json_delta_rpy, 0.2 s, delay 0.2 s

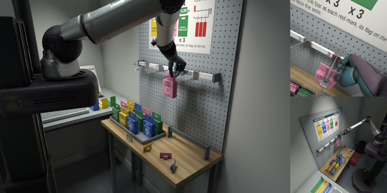R 596 239 394, 4 27 -96, 95 28 12, 5, tips 15 36 124, 24 56 126, 6 55 125, -10 43 56, -22 42 51. Base. Camera 84 -668 606, 34 89 -31, 93 -35 0

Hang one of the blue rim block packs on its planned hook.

{"arm": {"position": {"x": -1.4, "y": -1.6, "z": 18.1}, "grip": 0.07, "index": {"index_x": 1.1, "index_y": -0.3, "index_z": 0.0}, "ring": {"ring_x": 0.0, "ring_y": -1.4, "ring_z": 4.3}, "little": {"little_x": 0.8, "little_y": -1.9, "little_z": 3.4}}}
